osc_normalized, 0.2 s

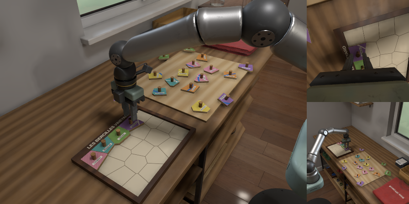R 623 305 57, 0 1 -100, -99 12 0, 29. Camera 175 723 555, 51 -62 -60, -79 -61 -4

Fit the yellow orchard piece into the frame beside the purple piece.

[0.014, -0.150, 0.060, 0.000, 0.000, -0.007, 0.48]
